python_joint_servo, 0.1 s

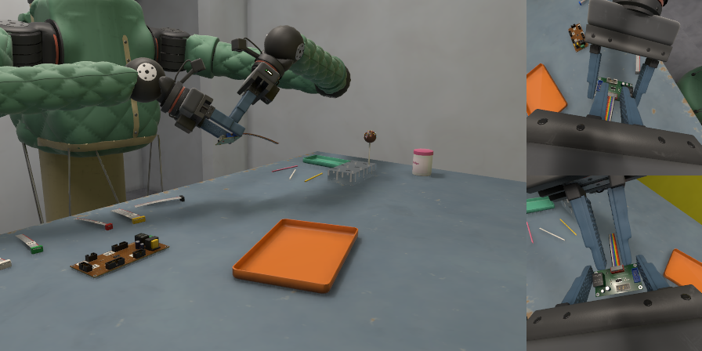R joints 75 49 -81 124 -125 40 7, 726 -19 144, 49 69 -53, 87 -36 34, 69. L joints 77 41 -72 111 101 -61 125, 723 -13 175, -1 -69 -72, -87 36 -34, 20. Torso joints 574. Camera 1505 -648 303, -71 66 -24, 68 74 0
right.servo_j([1.317, 0.863, -1.408, 2.168, -2.182, 0.702, 0.117])
right.gripper.move(0.069)
left.servo_j([1.339, 0.716, -1.264, 1.934, 1.766, -1.065, 2.173])
left.gripper.move(0.020)
torso.move(0.574)

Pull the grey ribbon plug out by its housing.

right.gripper.move(0.059)
left.servo_j([1.325, 0.719, -1.258, 1.929, 1.777, -1.053, 2.159])
